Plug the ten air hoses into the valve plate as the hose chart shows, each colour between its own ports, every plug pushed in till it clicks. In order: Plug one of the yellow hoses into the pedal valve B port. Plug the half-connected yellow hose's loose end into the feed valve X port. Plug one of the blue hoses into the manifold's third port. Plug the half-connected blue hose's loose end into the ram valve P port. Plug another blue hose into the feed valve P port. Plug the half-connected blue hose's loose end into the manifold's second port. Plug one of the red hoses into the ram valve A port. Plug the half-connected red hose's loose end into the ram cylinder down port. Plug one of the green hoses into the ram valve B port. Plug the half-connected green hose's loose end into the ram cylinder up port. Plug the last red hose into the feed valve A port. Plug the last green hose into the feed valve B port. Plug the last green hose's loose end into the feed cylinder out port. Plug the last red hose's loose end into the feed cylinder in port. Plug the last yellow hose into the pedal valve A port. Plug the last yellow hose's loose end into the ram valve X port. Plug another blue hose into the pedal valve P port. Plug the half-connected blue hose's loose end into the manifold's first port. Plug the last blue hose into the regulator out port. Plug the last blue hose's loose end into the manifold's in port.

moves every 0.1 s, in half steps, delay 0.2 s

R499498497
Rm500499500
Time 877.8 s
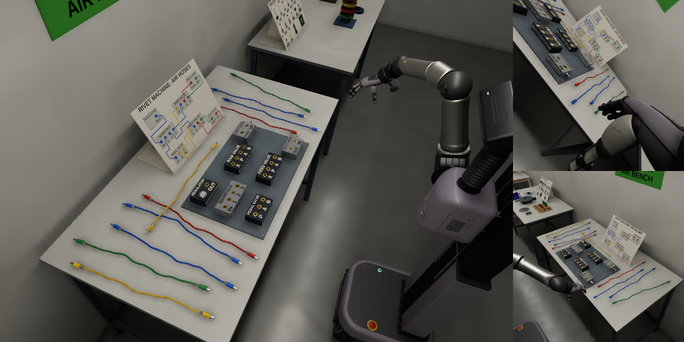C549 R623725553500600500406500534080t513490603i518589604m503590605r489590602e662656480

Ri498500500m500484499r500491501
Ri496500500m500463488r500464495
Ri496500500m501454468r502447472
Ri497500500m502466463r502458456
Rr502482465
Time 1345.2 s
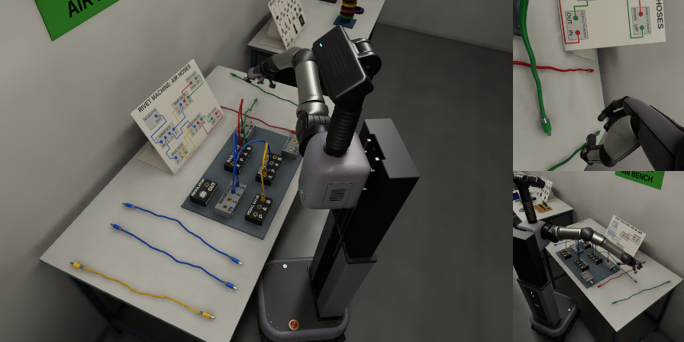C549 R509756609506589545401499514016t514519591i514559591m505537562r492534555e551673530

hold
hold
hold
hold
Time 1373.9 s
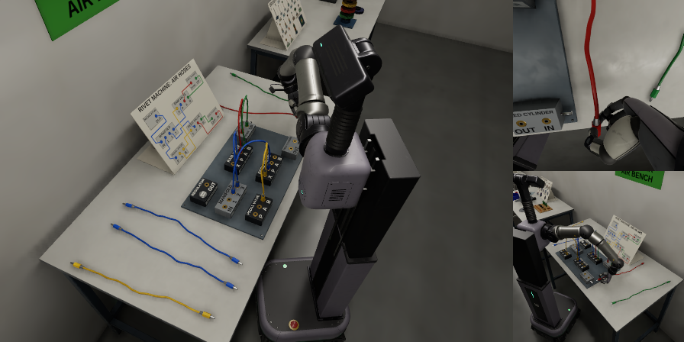C549 R559752554532529410515592536002t516529591i515550593m505538553r492536547e552670530

R564410558496478502500t500513491i503485491e496512502
R568404558500474500500t501514491
R568400554501472498500t501516491i503483489m500499501
R568392542500476500500t501514492i503485490
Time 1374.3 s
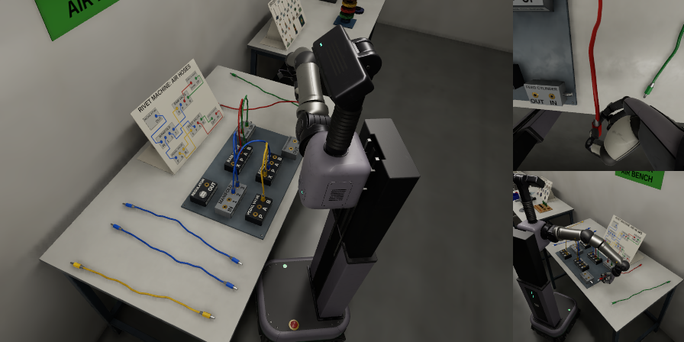C549 R568739563539522410507596527003t514529590i515550593m505539552r492536547e553673530

R567384528500484500500
R555380497497498501500t502516490i503483489
R536384466493510500500t503516491i503484489
R511402433487522502500t504517490i503482488
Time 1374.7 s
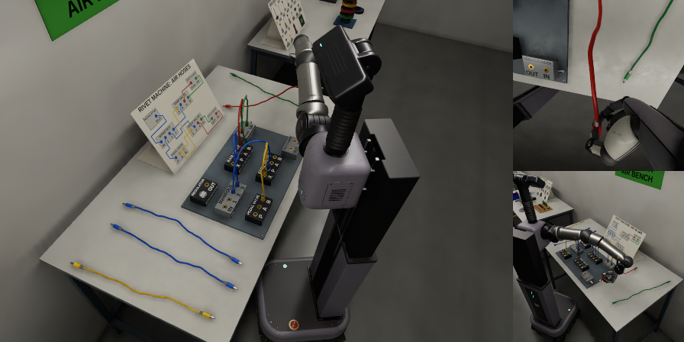C549 R580718570549522416503596528002t513529590i516550592m505538553r492536547e555670530

R491422412484532504500t503514493i503485491
R473444399481538505500t503517490i504483488
R464462396480540507500t503520488i504481486e496426459
R457476394480542507500t503522485i505479483
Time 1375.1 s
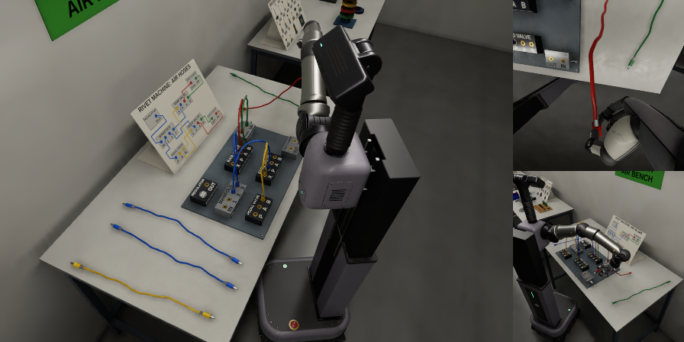C549 R581705560538517409505598521002t514529591i515549592m505538553r492536547e557655524

R453488394482542508500t504525483i506477481
R450496395483544509500t505526480i506475478
R449504396483544509500t505527480
R451514409482548511500
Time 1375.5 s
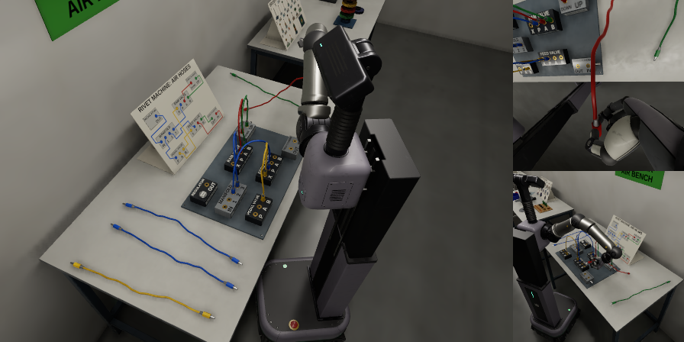C549 R574701543515508401504600508002t514529591i515549592m505538553r492536547e556644516

R456526428482550515500i506474477
R465534457493546524500
R474538480508540535500
R484534495524528539500t505524482i506476479e542496492
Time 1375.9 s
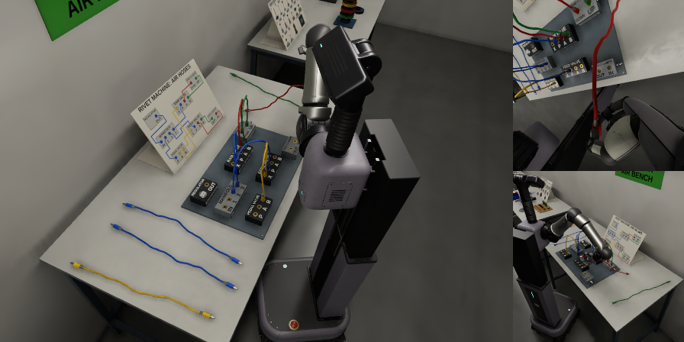C549 R565704528485497401496600498001t513529591i516550593m505538553r492536547e559640512

R489528498531520541500t504520486i504479484m500501499e525492489
R491520499534512536500t504517490i504482488r499501499e506490490
R491514499533508531500t503513492i503485490e495492493
R494510499524506519500e493494496
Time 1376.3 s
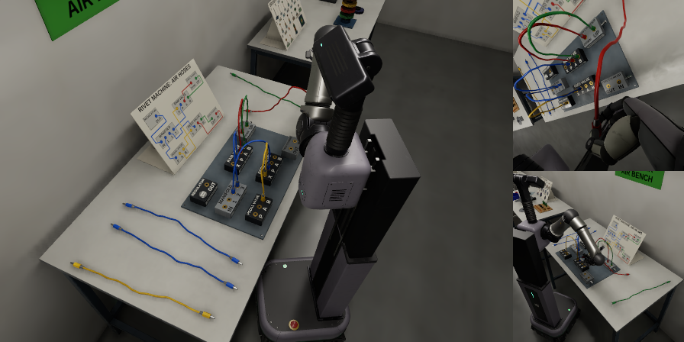C549 R562709528471506404474596514002t514529591i515550593m505538552r492536546e564639511

R497504498513504510500r500500501e495498497
Ri503486491m500499501
R498498499502500501500
hold
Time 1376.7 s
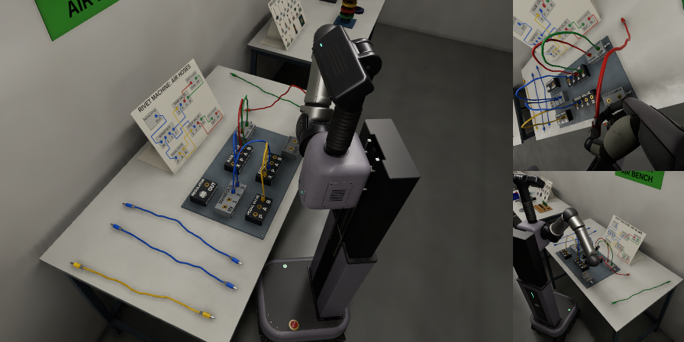C549 R562711528468513406466591524002t516529591i515549592m505538552r491537546e563638510

hold
hold
R499500497
hold
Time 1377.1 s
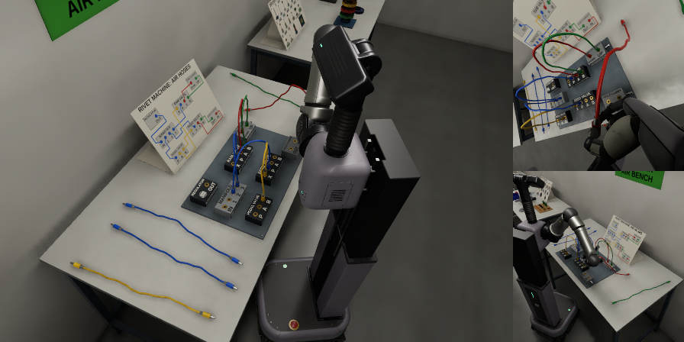C549 R562711528468513406466591524002t516529591i515549592m505538553r491537547e563638510

hold
hold
hold
B504507500
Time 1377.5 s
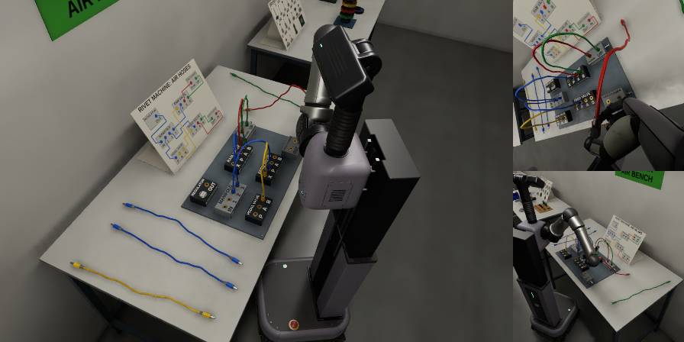C549 R562711528468513406466591524002t516529591i515549592m505538553r491537547e563638510

B511520500
B519534500
B524544501
B527548501
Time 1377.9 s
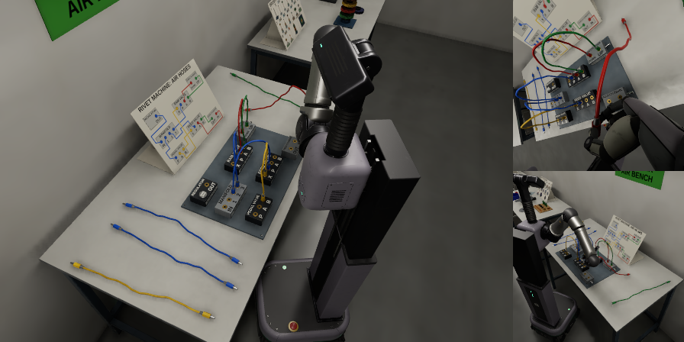C549 R559711522468513406466591524002t516529591i515549592m505538553r491537547e560638502

B526546501
B521538500
B514526500
hold
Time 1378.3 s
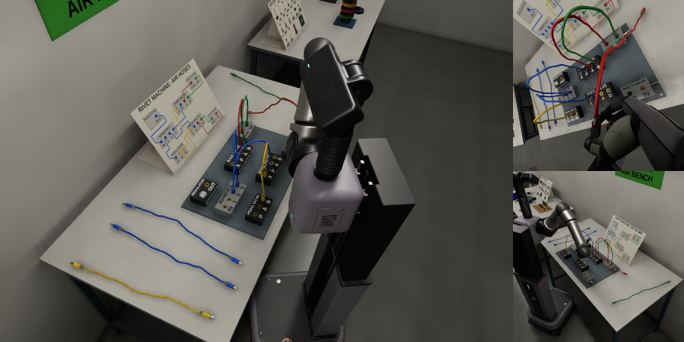C549 R550710502469514406466591525002t516529591i515549592m505538553r491537547e551638483

hold
hold
hold
hold
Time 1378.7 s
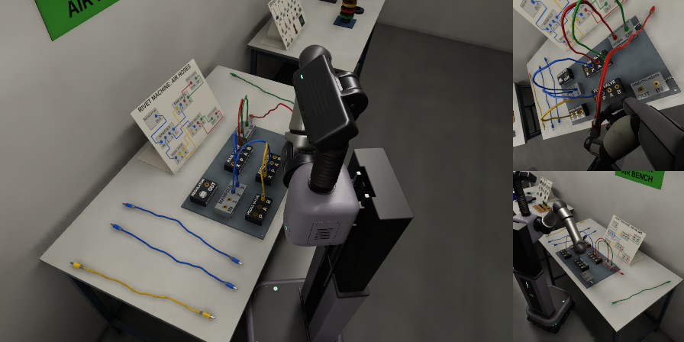C549 R549711499468513406466591524002t516529591i515549592m505538553r491537547e550638480

hold
hold
Rt500513493i503485490r500499500
hold
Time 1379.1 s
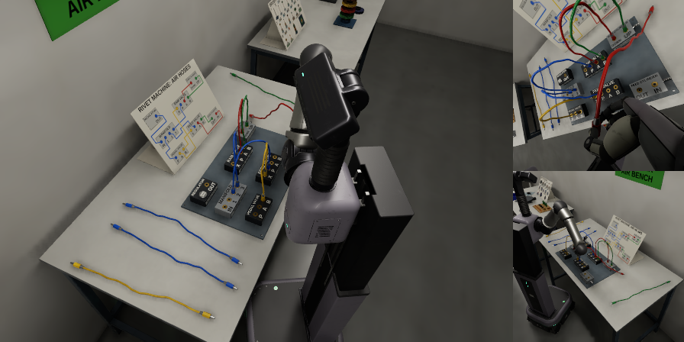C549 R549711498469514406466591524002t516529591i515549592m505538553r491537547e550638480

hold
hold
hold
hold
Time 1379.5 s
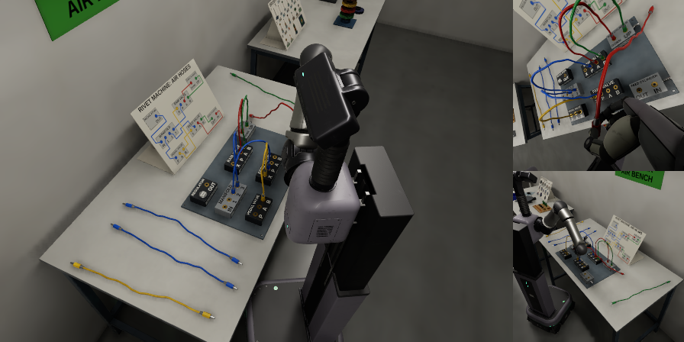C549 R549711498469513406466591524002t516529591i515549592m505538553r491536547e550638480

hold
hold
hold
hold
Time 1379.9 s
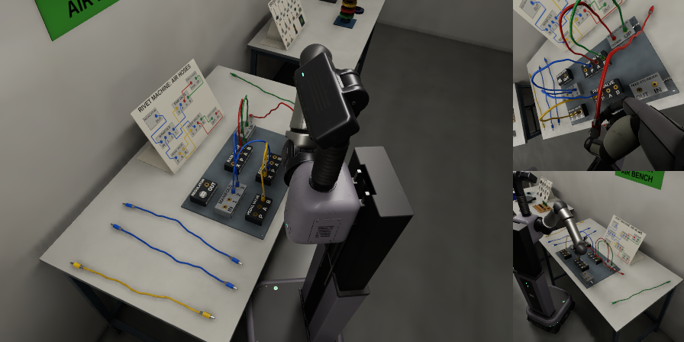C549 R549711498469513406466591524002t515529591i515549592m505538553r491536547e550638480

hold
hold
hold
hold
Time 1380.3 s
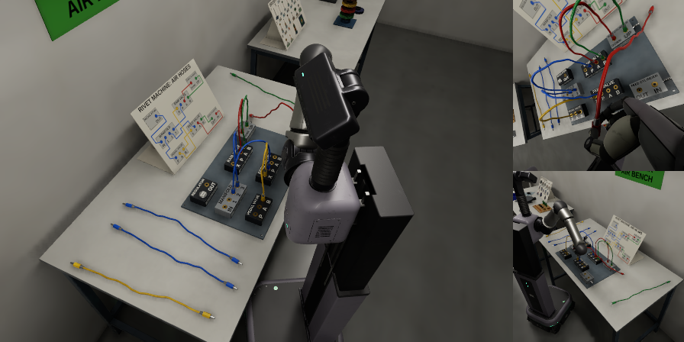C549 R549711498469513406466591524002t515529591i515549592m505538553r491536547e550638480

hold
hold
hold
R497504498513502510500e493500500
